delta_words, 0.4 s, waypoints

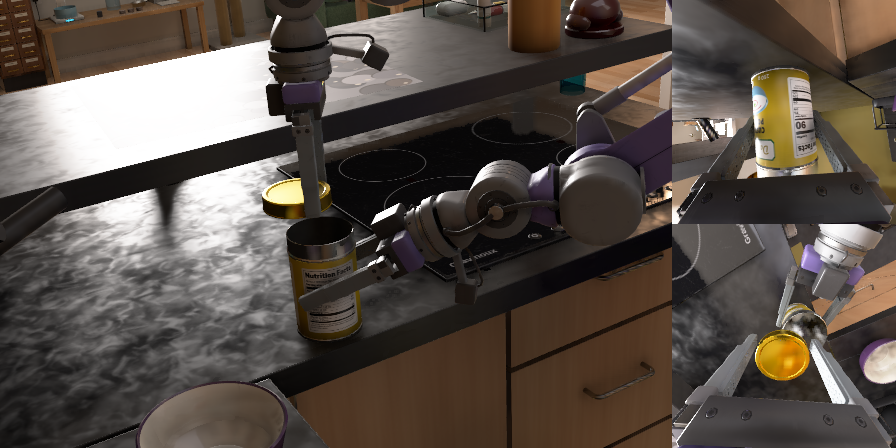R -58 385 932, 0 100 0, -6 0 -100, 79. L -61 487 899, -86 47 22, -25 0 -97, 76. Camera 546, -4 42 91, 100 9 0

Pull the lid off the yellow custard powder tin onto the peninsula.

R left 51 down 21 away 72 tipaway 0 close 8 L right 0 close 10
